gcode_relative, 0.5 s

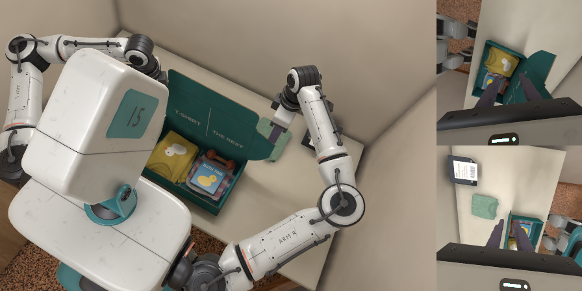R 523 -217 313, 0 0 -100, -100 0 0, 31. L 434 134 276, 9 -14 -99, 85 52 0, 56. Base. Camera -55 -230 1179, 46 14 -88, 48 -87 11

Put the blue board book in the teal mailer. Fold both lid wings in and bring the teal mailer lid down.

T2 G91 G1 X24.8 Y60.6 Z32.8 A6.5 B0.8 C-17.9 S44.0
